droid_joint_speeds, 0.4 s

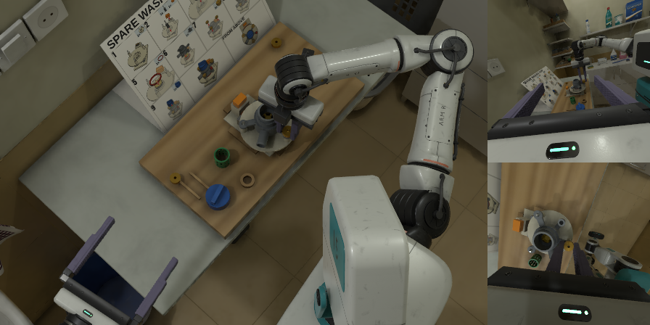R joints 123 67 -110 118 -74 93 135, 380 -307 139, 0 0 -100, -100 -7 0, 24. L joints 39 38 -5 109 -60 76 -42, 432 108 328, 7 -100 -7, -99 -6 -9, 128. Torso joints 342. Camera 90 216 1493, 22 -28 -93, -81 -58 -2

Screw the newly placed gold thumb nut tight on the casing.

[0.06, -0.01, -0.09, -0.02, 0.03, -0.03, 1.31, 1.00, 0.00, 0.00, 0.00, 0.00, 0.00, 0.00, 0.00, 0.00, 0.001]
